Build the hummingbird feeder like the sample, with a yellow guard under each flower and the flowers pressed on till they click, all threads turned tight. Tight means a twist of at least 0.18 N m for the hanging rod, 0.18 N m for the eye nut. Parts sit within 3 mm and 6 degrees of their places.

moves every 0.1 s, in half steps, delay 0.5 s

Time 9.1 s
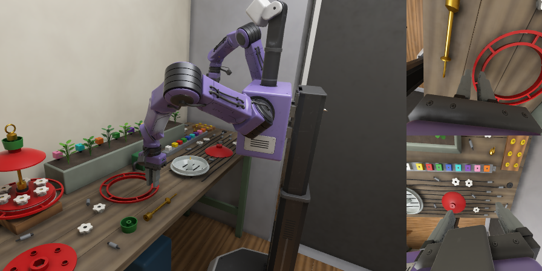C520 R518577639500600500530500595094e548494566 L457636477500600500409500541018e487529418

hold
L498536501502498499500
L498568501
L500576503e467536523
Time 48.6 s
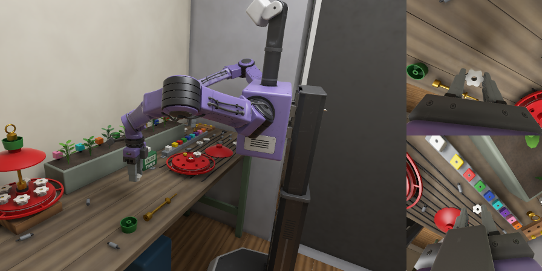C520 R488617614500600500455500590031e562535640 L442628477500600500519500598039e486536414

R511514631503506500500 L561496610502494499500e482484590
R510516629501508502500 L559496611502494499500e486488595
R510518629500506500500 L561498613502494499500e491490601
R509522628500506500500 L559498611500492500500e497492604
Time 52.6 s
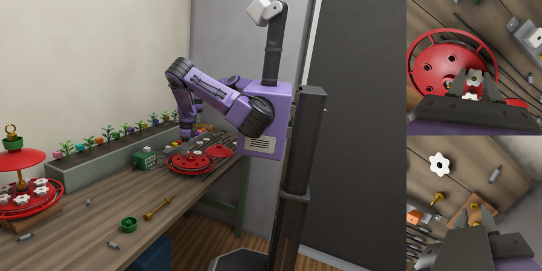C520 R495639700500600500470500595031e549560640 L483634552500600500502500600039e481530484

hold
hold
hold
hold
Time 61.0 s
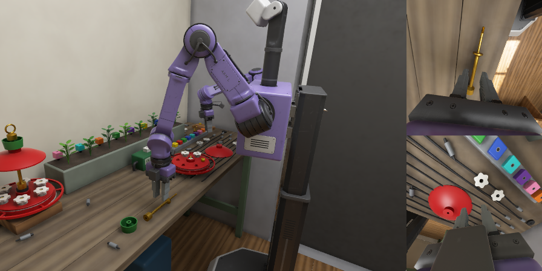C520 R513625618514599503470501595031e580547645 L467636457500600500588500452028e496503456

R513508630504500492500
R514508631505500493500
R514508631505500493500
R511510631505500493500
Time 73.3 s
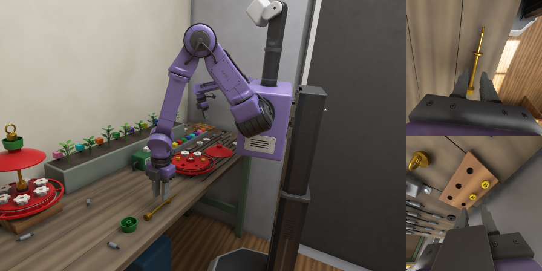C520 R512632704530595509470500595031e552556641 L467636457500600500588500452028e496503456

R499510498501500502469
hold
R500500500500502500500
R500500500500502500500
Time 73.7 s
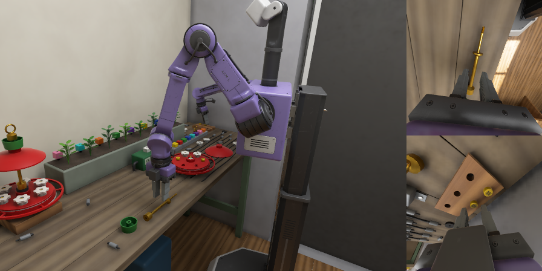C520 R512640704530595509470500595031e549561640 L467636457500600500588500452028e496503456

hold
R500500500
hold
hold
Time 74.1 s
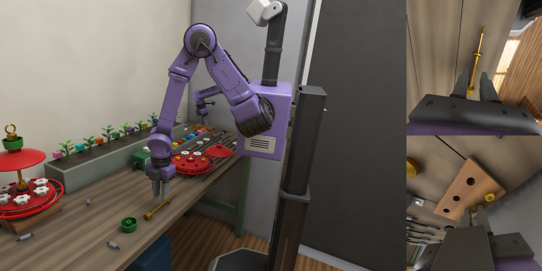C520 R512643704529595510470500595016e548563639 L467636457500600500588500452028e496503456

hold
hold
R500462500
R502428493500498500500e538452516
R511420466e574434526 Le499500496
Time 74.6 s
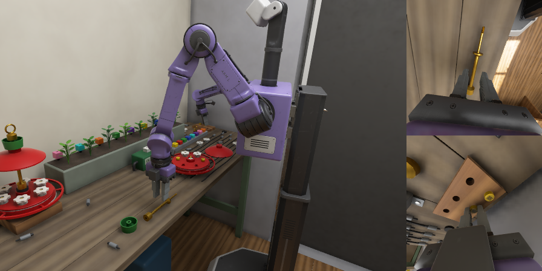C520 R512643704530595509471500596016e548563639 L467636457500600500588500452028e496503456

R521446430
R525468396
R523480377
R520484367
R516484365
R514486362e561512503
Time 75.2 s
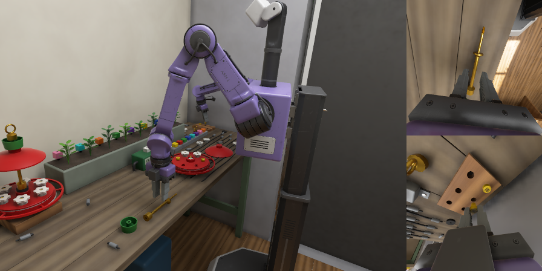C520 R512634703529595510470499595016e554556642 L467637457500600500588500452028e497503456

R509486363e547516501
R508488364
R505490364
R503492365
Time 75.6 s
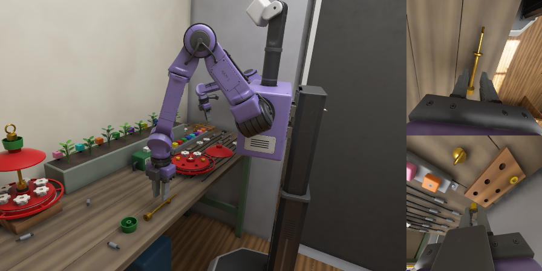C520 R516629683529595511470499595016e573550645 L467636457500600500588500452028e496503455

R501492362
R499492363
R499492363e458468495
R495492364e449462494
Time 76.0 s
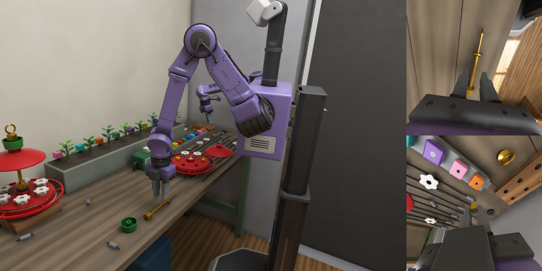C520 R518626660529595511470499595016e582552645 L467636457500600500588500452028e496503455

R494494363e436458489
R492496364
R491498362
R489496363e400454464
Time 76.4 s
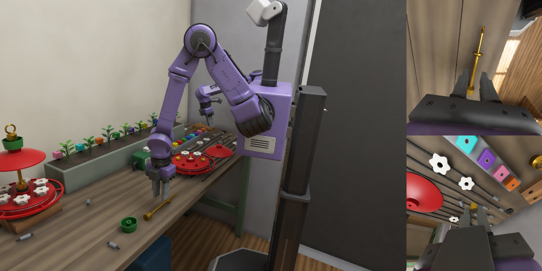C520 R518625636529595511470499595016e581549645 L467636457500600500588500452028e496503455

R488498362e397460456
R485498361e394468449
R484500363
R481500362
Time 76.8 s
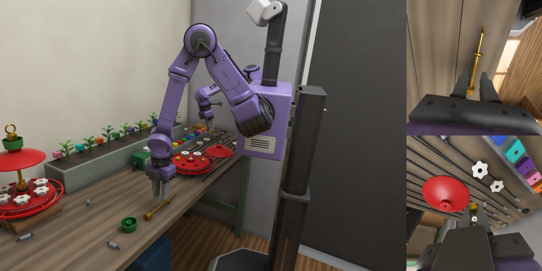C520 R516623613529595511470499595016e570542643 L467636457500600500588500452028e496503455

R479502364e396482419
R477502363e401492413
R474502363e407500408
R471504363e412504401
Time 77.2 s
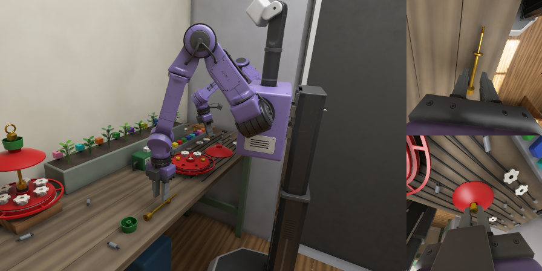C520 R514623589529595511470498595016e552534636 L467636457500600500588500452028e496503455

R468506362e420510395
R465508365e429516393
R462510370e439522393
R464510389e451526409
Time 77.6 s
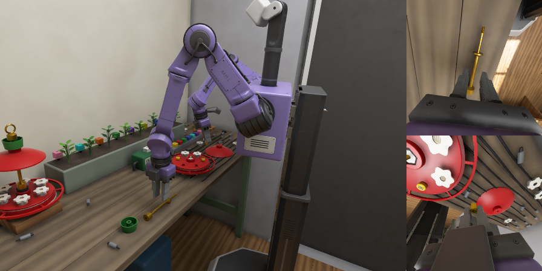C520 R510623566529595511470498595016e534529622 L467636457500600500588500452028e496503455

R470510414e466522428
R482508448
hold
hold
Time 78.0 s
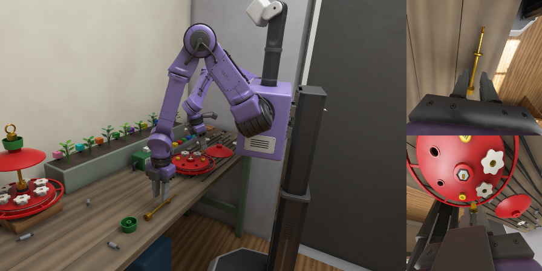C520 R505623543529595511470499595016e519530604 L467636457500600500588500452028e496503455

hold
R500500500
R500504500
R500522500
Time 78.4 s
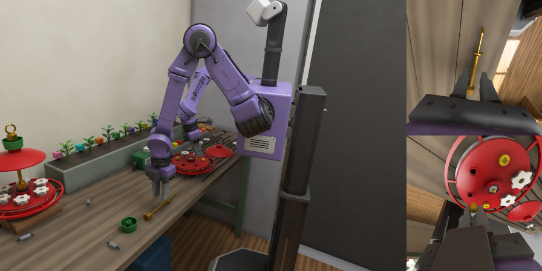C520 R499625527529595510470499595016e512534590 L467636456500600500588500452028e496503455

R500544500
R500554500
R500552500
R500534500
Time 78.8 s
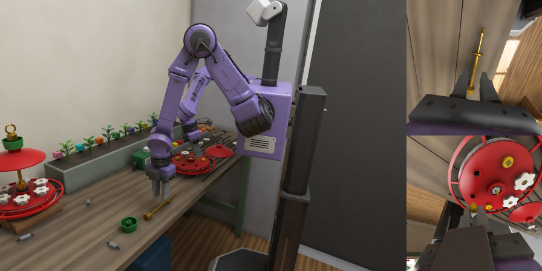C520 R499625526529595510470500595016e512534590 L467636457500600500588500452028e496503455

hold
hold
R500502500
hold
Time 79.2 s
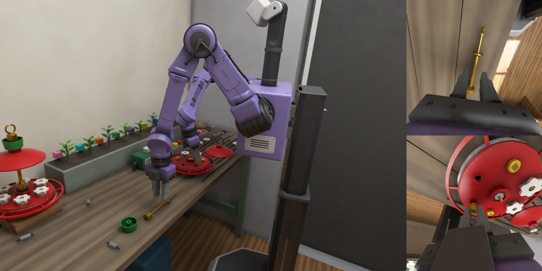C520 R499632526530595510470499595016e511537588 L467636457500600500588500452028e496503455

R500502500499500498512
hold
hold
hold
R500494500e501500504
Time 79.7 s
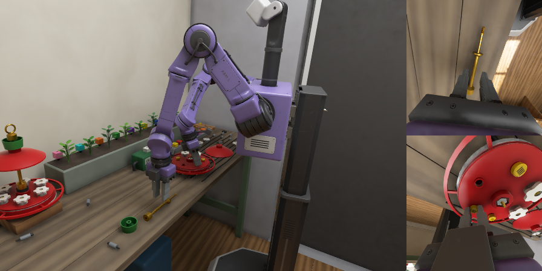C520 R499635526529595510470500595016e510539588 L467636457500600500588500452028e496503455

R500470500e506488511
R499446506501502502503e514470517
R500446533500512503500e525460544
R502464567498524507500e537462573
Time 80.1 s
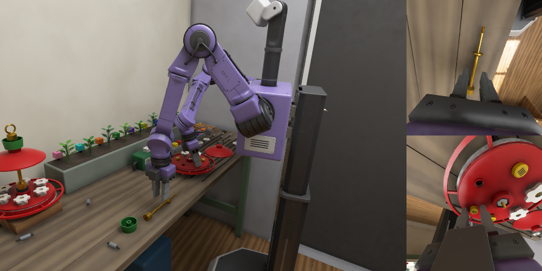C520 R499635526530595509470500595028e510539588 L467636457500600500588500452028e496503455

R502482600497534510500e549468599
R499488618499540511500e562472609
R499490625499544511500e574474607
R499492625500546510500e582480604
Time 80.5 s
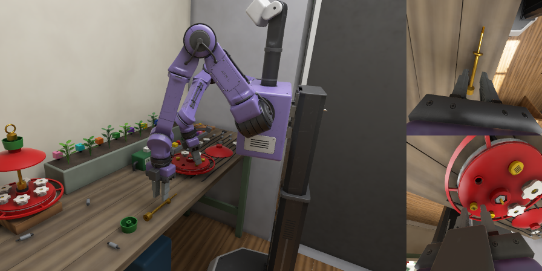C520 R499631527530595509470500595031e511538589 L467636457500600500588500452028e496503455

R501494624501546512500e588486596
R499494625503544510500e590494589
R499496628503544510500
R498496631503544510500
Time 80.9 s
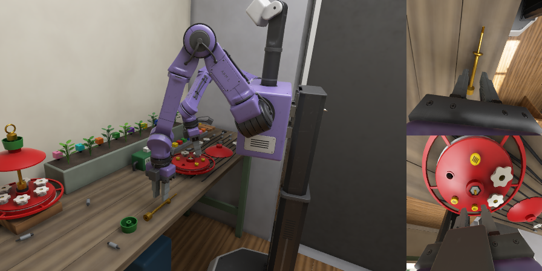C520 R499626541526597503487500599031e519531604 L467636457500600500588500452028e496503455

R498498631504546512500
R500500630506546511500e597514556
R499500628507546509500e592522550
R499500631509544508500e589528542
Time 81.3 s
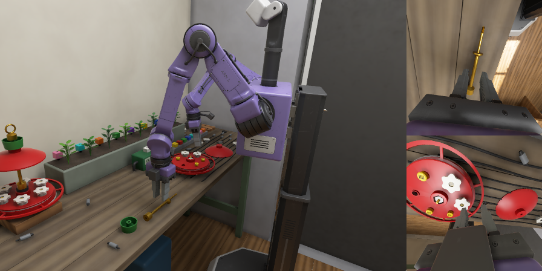C520 R499625563519598497515501599031e534529622 L467636457500600500588500452028e496503455

R497500632510544510500e583530534
R498502634510544510500
R500502632510546510500
R499502635511546507500
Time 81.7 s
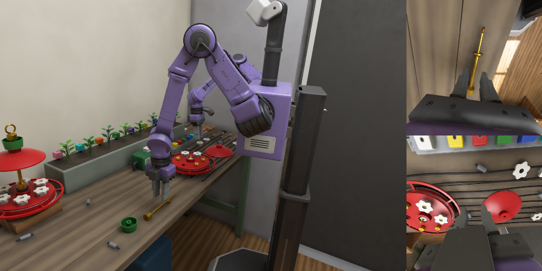C520 R499624585510599494541501591031e552529634 L467636457500600500588500452028e496503455

R499504635511546507500e551534513
R501504637512546506500e544534511
R502504636512546506500
R502504636514546504500
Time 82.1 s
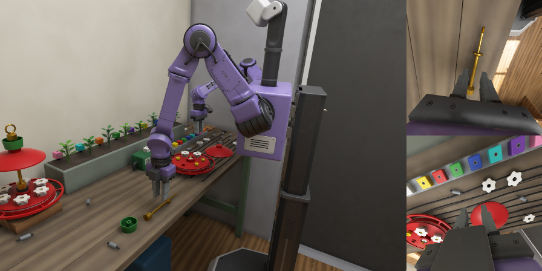C520 R499624608503600496564501577031e567535641 L467636457500600500588500452028e496503455

R501504637514546504500
R501504637515546503500e498504501
R502506638515546503500e490500500
R503506637514546502500e474498500
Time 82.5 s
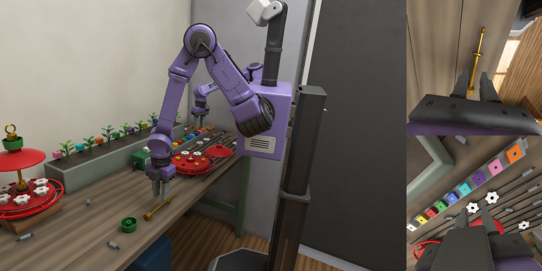C520 R499625630498600501583501556031e578541643 L467636457500600500588500452028e496503455

R503508637514544502500e465492497
R504506634514544502500e452492497
R504508634516546500500e442494494
R504508634514546499500e428502493
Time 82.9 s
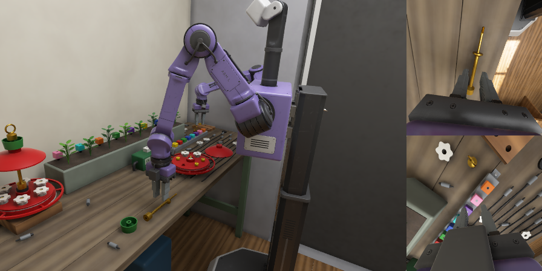C520 R499626654497600509595501532031e580543644 L467636457500600500588500452028e496503455

R504512634514546499500e417516491
R503512630513544497500e409532488
R502512610513540497500
R500510584513534497500
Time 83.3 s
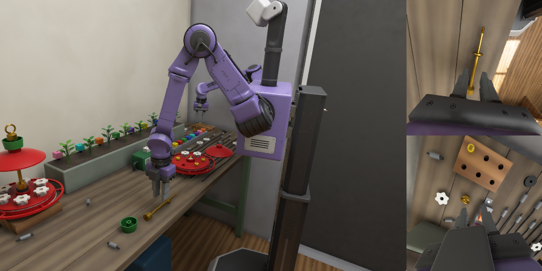C520 R500628677499599516600500505031e575543644 L467636457500600500588500452028e496503455

R498506550509522498500
hold
R497498505503504500500
hold
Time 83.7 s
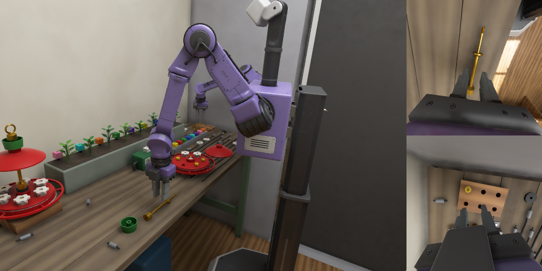C520 R501630700506597523597500477031e562545642 L467636457500600500588500452028e496503455

hold
hold
R500532500
R501562502
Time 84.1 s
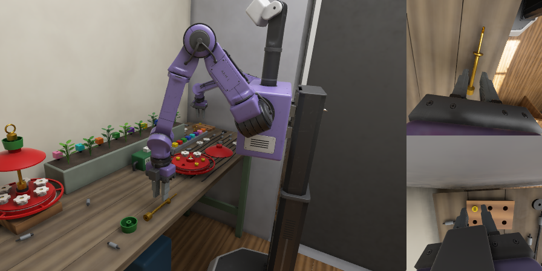C520 R502632711511596526592499462031e552551640 L467636457500600500588500452028e496503455

R503572500
R498552501
R498526501
R499510498500498500469
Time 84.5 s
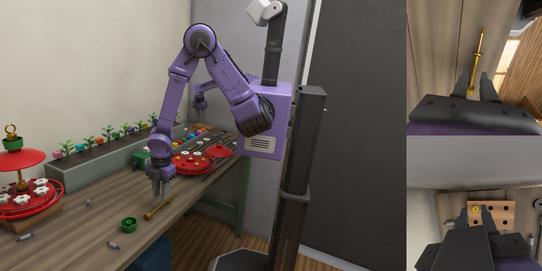C520 R502631711511596527592500461031e551551640 L467636457500600500588500452028e496503455

R500502500501500502500
hold
hold
R500500500500502500500
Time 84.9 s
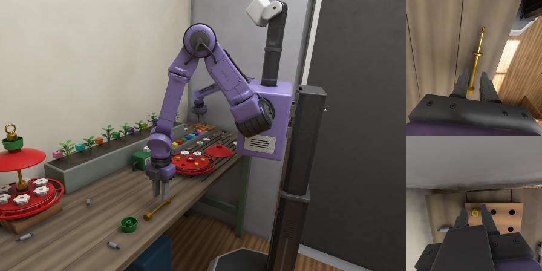C520 R502642711511596527592500461031e548557639 L467636457500600500588500452028e496503455

hold
hold
hold
hold
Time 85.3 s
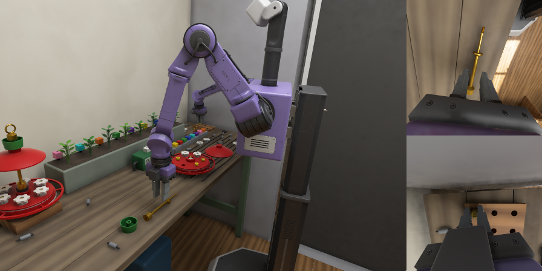C520 R502643711511596527592500462016e548558639 L467636457500600500588500452028e496503455

hold
R500462500500498500500
R501428494499496498500
R497422467500488500500e551428513
R496446430499478498500e567430514
R491470398500466500500e578438515
R486480381499460498500e575448508
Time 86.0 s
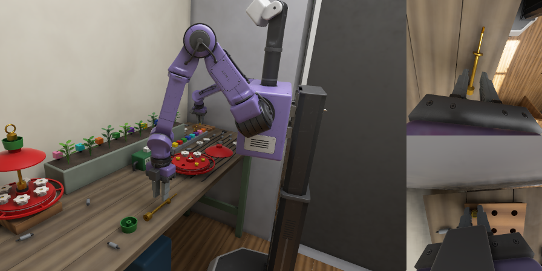C520 R502643711511596527592500461016e548558639 L467636457500600500588500452028e496503455

R485484374499458498500e568462505
R486486371499456498500
R486486371499456498500
R484486370498456501500
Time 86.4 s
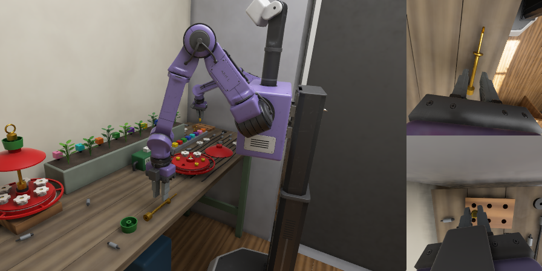C520 R501632706510596528594500467016e555547641 L467636457500600500588500452028e496503455

R486488371497458500500e530488499
R486490371499458498500e524488499
R486492371499456498500e510490497
R487492370500456500500e501486494
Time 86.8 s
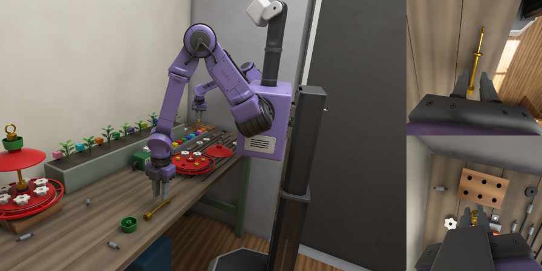C520 R499629686503595530600500491016e568539642 L467636457500600500588500452028e496503455

R486492369500456500500e492484493
R486492369500456500500e483480491
R484494370499456498500e471478489
R486496371497458500500e463478486
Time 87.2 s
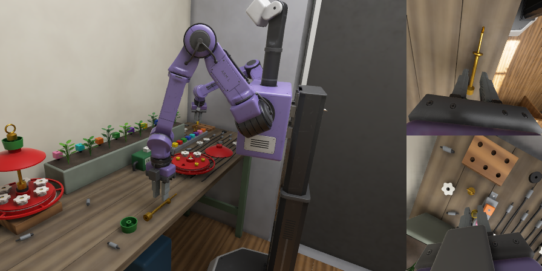C520 R496626663495596529599500517016e574536642 L467636457500600500588500452028e496503455

R484494370497458500500e456476483
R486496369497456500500e450474478
R486494369500456500500e442474474
R486496369500456500500e437476471
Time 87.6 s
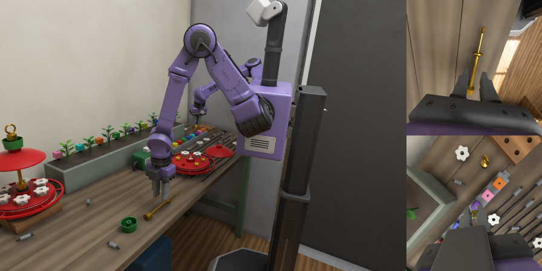C520 R493625640487595527590500543016e573533641 L467636457500600500588500452028e496503455

R486498369500456500500e430480466
R486498369497456500500
R486500369497456500500
R485498367497456500500e425484450
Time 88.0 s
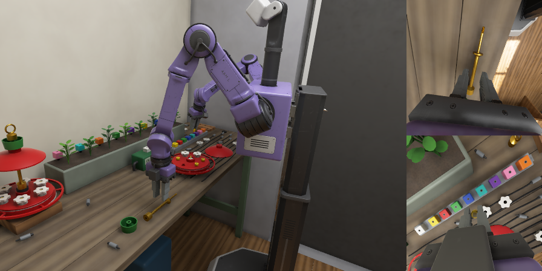C520 R490624618481596523577500564016e565529638 L467636457500600500588500452028e496503455

R486500366497456500500e423490444
R486500366497456500500e424496442
R486502366498456501500e425500437
R486502366498456501500e427504433
